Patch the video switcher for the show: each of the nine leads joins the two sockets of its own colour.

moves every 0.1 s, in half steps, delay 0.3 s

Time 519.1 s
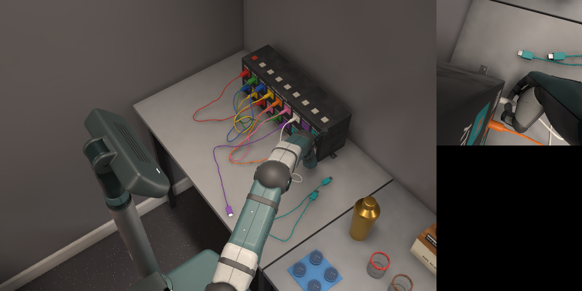C552 R561864524500557582525579444000t516535606i519556607m507545563e518767428

R517496512
R515496510
hold
hold
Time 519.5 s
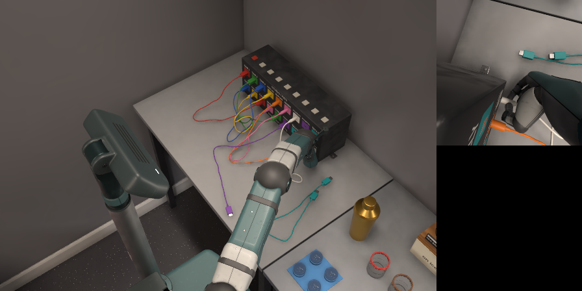C552 R562864525500558582525579444000t514536605i519556607m507545563e519768428

R513496512
R514496514
R516496514
R516498514
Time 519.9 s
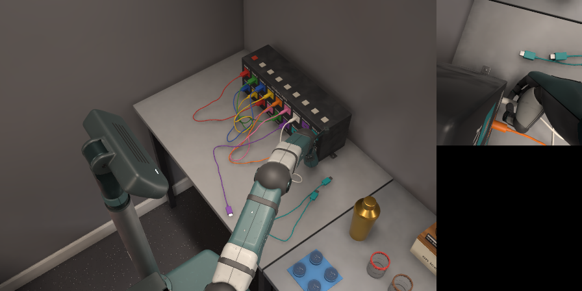C552 R562864525500558582525579444000t513537605i519557607m507545563e519769428

hold
hold
hold
R505496507
